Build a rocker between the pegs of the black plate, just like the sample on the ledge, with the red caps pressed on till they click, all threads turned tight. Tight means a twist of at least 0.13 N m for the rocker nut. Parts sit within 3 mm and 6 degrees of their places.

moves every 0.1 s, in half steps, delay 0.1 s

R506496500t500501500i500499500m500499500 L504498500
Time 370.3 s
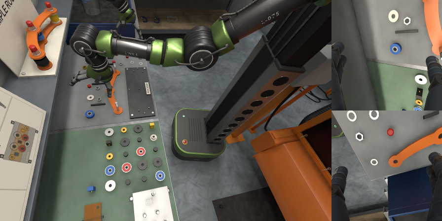C558 R463648465500600500400500503126t500425646i512574647m488574647e527562463 L439640355452588502588548497126t500575645i512426647m488426647e537577352

R505496490496504500500t500509500i500491500m500491500 L524498503500500498500
R501494474492510502500t500512500i500488500m500488500 L556498509498500496500
R498494456486514501500t500511499i500489499m500489499 L583500490498502500500
R497492446482518503500t500510499i500490499m500490499 L594502457497502510500
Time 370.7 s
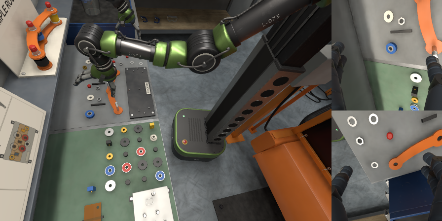C558 R462648463500600498400500506115t500433646i512565647m488565647e526561463 L442640356453588501588547497126t500575645i512426647m488426647e540580352

R495490442480520503500t500511500i500489500m500489500 L592504421497502514500
R495492440480522505500t500512500i500488500m500488500 L587506401495502514500
R493492438478522505500t500512500i500488500m500488500 L582508392494502508500
R495494440478522505500t500512500i500488500m500488500 L582510394492502506500
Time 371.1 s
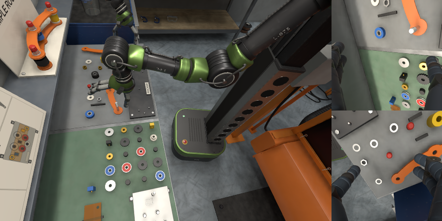C558 R460647453497599487402500518088t500447646i512552647m488552647e525559462 L458640345448585501585552495126t500575645i512426647m488426647e559592348

R495496442480522505500t500512500i500488500m500488500 L582510396490502501500
R495496442480522507500t500512500i500488500m500488500 L584510398488504499500
R493496440480522507500t500504500i500497500m500497500 L584508398488504497500
R495496440479522509500t500514497i500489498m500489498 L586508398486504493500
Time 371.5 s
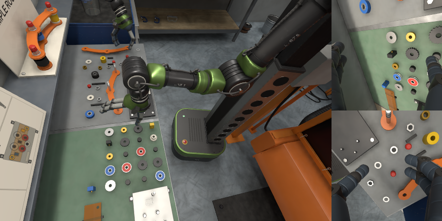C558 R458646440491596474406500533055t500463646i512536647m488536647e528564460 L475643323446584497584553489126t500575645i512426647m488426647e573597345

R493498440479522509500t500503500i500498500m500498500 L587508401486502491500
R493500440479522509500t500513497i500489498m500489498 L591508405487502489500
R493500440479522511500t500500501i500500501m500500501 L595508409489502487500
R493500440481522511500t500497501 L599508413489502485500
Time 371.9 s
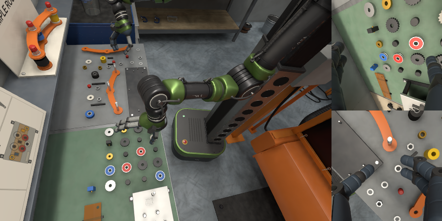C558 R456646428482591464411500546038t500473644i512528645m488528645e533569459 L491644305450586492586548484126t500575645i512426647m488426647e582600343

R493502440481520511500 L603508417489502483500
R493502442481520513500 L606508424489502481500
R493504442481522513500 L610508430491502479500
R493504440481522513500 L614508436493500480500
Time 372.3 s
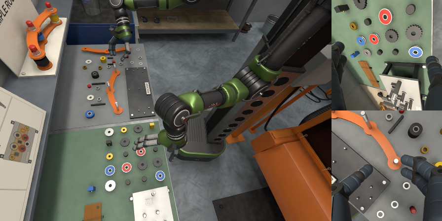C558 R454647417470585457418500557045t500468645i512530647m488530647e539575456 L509646290459590487590538479126t500575645i512426647m488426647e590601344

R493506440483522513500 L617508444495498480500
R493506442483522515500 L623508452497498478500
R493506440485522515500 L624508461499496478500
R493508440485522515500 L628508469501496476500
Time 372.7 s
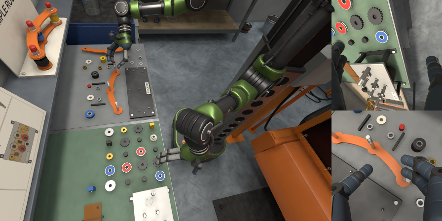C558 R452648406457578454427500568045t500468645i512531647m488531647e545581454 L531648279471595485594526479126t500575645i512426647m488426647e596602346

R493508440485522517500 L628508475503494476500
R491508439485522517500 L629508477505492476500
R493508442485520517500 L629508479507490478500
R493508442487520517500 L629506479509488478500
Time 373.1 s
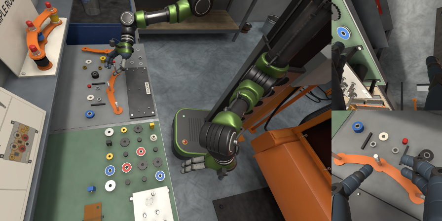C558 R449649394444569454437500578045t500468645i512531647m488531647e550584450 L555650274485598487598513483126t500575645i512426647m488426647e601602350

R495506450489518515500 L615506480509490482500
R496506456491516514500 L595506483507494486500
R498504470493512510500 L565504489
L534502496500498494500
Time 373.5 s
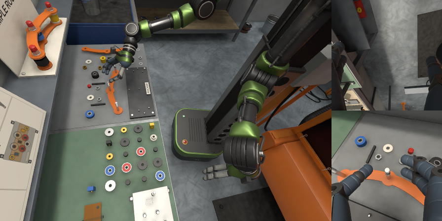C558 R448651386434561456445500583045t500468645i512531647m488531647e553585446 L573651271494599492599505488126t500575645i512426647m488426647e602602352

L512498501
hold
hold
hold
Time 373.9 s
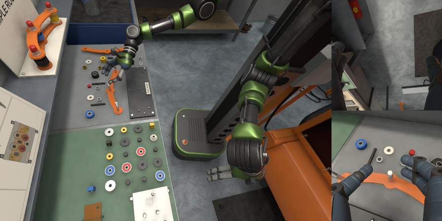C558 R447651384431559458447500585045t500468645i512531647m488531647e554586445 L577651271497600492599502489126t500575645i512426647m488426647e602602353

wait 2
R504496502 L504498502
hold
R504496502
hold
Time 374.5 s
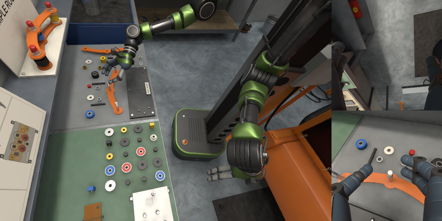C558 R448651384431559458447500585045t500468645i512531647m488531647e554586445 L577651271497600492599502489126t500575645i512426647m488426647e602602353

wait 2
R502496502 L502502502
Re504514502 L502510502e500512500
Re508526502 L502518502e500520500
R504500502e510534503 L502522502e500526500
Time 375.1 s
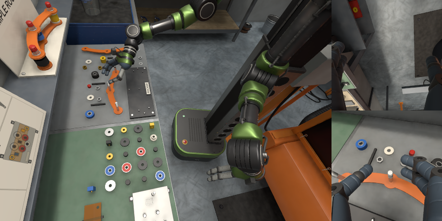C558 R448650384431559458447500585045t500468645i512531647m488531647e554587445 L577652271497600492599502489126t500575645i512426647m488426647e602602353

Re506526502 L502516502e500520500
hold
hold
hold
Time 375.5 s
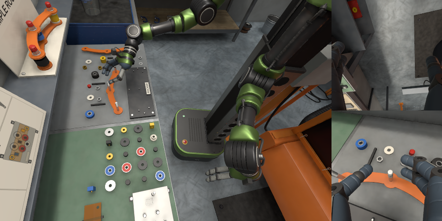C558 R448651384431559458447500585045t500468645i512531647m488531647e556592446 L577655271497600492599502489126t500575645i512426647m488426647e602606353

R498500502
R496502504
R496502504
hold
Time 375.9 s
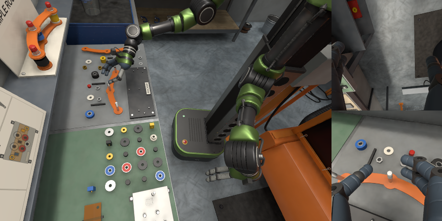C558 R447651384431559457447500585045t500468645i512531647m488531647e555591446 L577655271497600492599502489126t500575645i512426647m488426647e602606353

hold
hold
R502518502498502502500t500504500i500496500m500496500
R500536504t500505500i500495500m500495500
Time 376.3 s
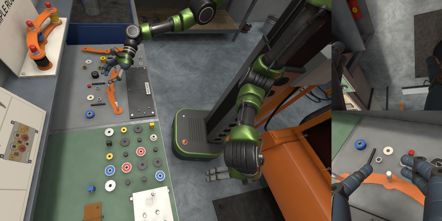C558 R447651384431559458447500585045t500468645i512530647m488530647e555591446 L577655271497600492599502489126t500575645i512426647m488426647e602606353

R500544504i500495500m500495500
R498540504t500505500i500495500m500495500
R502538502t500502500i500499500m500499500
R502534502t500505499i500496499m500496499
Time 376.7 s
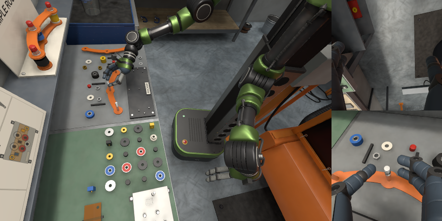C558 R446659384431558457448500585033t500474645i512524647m488524647e551588445 L577655271497600492599502489126t500575645i512426647m488426647e602606353

R504522502t500502500i500498500m500498500
Rt500505499i500496499m500496499
Rt500500501i500499501m500499501
Rt500504499i500497499m500497499
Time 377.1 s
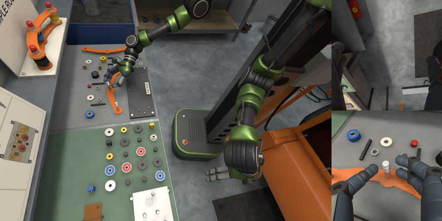C558 R446663384431558458448500585026t500478645i512522646m488522646e546584443 L577655271497600492599502489126t500575645i512426647m488426647e602606353

Rt500502501i500498501m500498501
Rt500504500i500496500m500496500
Rt500503501i500496501m500496501
Rt500504500i500495500m500495500
Rt500505500i500495500m500495500
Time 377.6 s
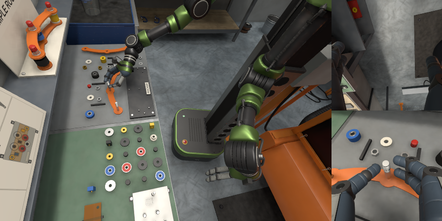C558 R446663384431558458448500585019t500482645i512518647m488518647e546584443 L577655271497600492599502489126t500575645i512426647m488426647e602606353

Rt500505500i500494500m500494500
Rt500505500i500495500m500495500
Rt500499500i500494500m500494500
R502498502t500499500i500494500m500494500
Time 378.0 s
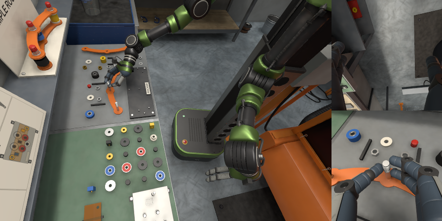C558 R446663384431558458448500585008t500487646i512512647m488512647e546584443 L577655271497600492599502489126t500575645i512426647m488426647e602606353

Rt500505498i500497498m500497498
Rt500514495i500493496m500493496
Rt500520491i500489494m500489494
Rt500520490i500486493m500487494
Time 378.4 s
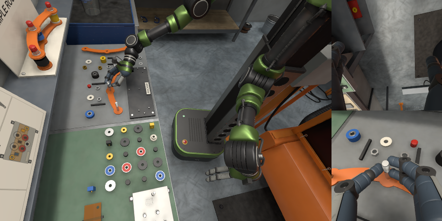C558 R446663385431558458448500585006t500486646i512509647m488509647e546584443 L577655271497600492599502489126t500575645i512426647m488426647e602606353

Rm500486494
Rt500518491
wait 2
R514490505497500514500
R526482507497500528500
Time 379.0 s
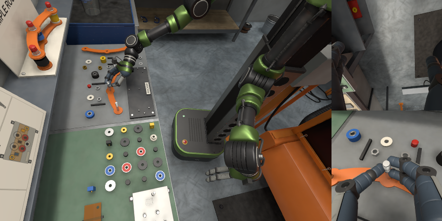C558 R446663384431558458448500585004t500489645i512509646m488509646e546584443 L577655271497600492599502489126t500575645i512426647m488426647e602606353

R536474510494500538500
R539472512494500542500
R537472514494500542500
R531470514494500540500
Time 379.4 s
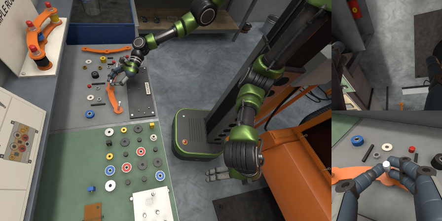C558 R451660385421543457449492586003t500489645i512509646m488509646e559593447 L577655271497600492599502489126t500575645i512426647m488426647e602606353

R523462511494500530500
R522458507495500520500
R530454508
R546456510
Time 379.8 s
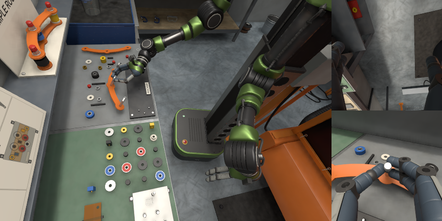C558 R455655387415527456451485586002t500490644i512509646m488509646e569598449 L577655271497600492599502489126t500575645i512426647m488426647e602606353

R573456514t500516492
R597456517
R617466518
R619478514
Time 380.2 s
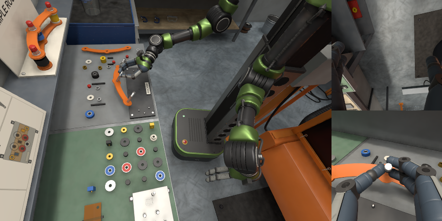C558 R466647389414525456451485586002t500490644i512508646m488509646e585604454 L577655271497600492599502489126t500575645i512426647m488426647e602606353

R604498510
R580510504
R546510500
Rt500515493m500485493
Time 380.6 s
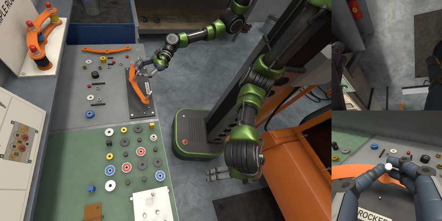C558 R486646391414525456451485586001t500490644i512508646m488509646e603606460 L577655271497600492599502489126t500575645i512426647m488426647e602606353

R506498500
hold
hold
R502506496506506502500
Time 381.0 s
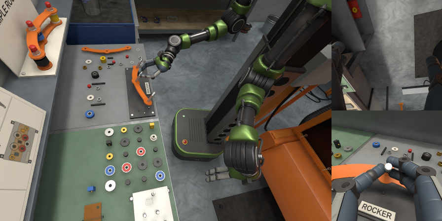C558 R488647391414525456451485586002t500490644i512508646m488509646e605606460 L577655271497600492599502489126t500575645i512426647m488426647e602606353

R501516490512514505500
R499522486516518505500
R499522488514516505500
R498520494510510503500
